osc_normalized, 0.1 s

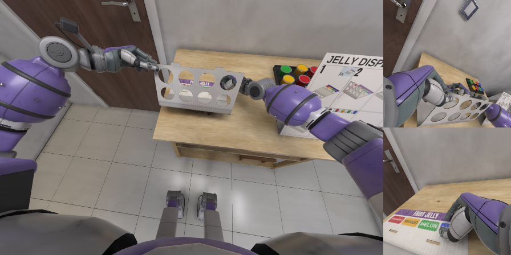R 606 -96 13, 7 70 -71, 100 -9 1, 12, tips 18 28 123, 17 65 124, 6 44 69, -10 41 61. L 483 140 219, -18 -93 -33, -96 9 27, 0, tips 16 -41 124, 17 -52 124, 6 -45 63, -10 -43 56. Base. Head 3 65. Camera 142 4 504, 43 3 -90, 6 -100 0

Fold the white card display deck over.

[0.000, 0.000, 0.000, 0.000, 0.000, 0.000, 0.57, -0.002, -0.006, 0.002, 0.000, 0.007, 0.005, 0.000, 0.000, 0.008, 0.000, 0.000, 0.000, -0.039, 0.005, -0.091, 0.004, 0.069, -0.002, 1.00, 0.000, 0.000, 0.000, 0.000, 0.000, 0.000, 0.000, 0.000, 0.000, 0.000, 0.000, 0.000, 0.000, 0.000, 0.000, 0.000, 0.000]
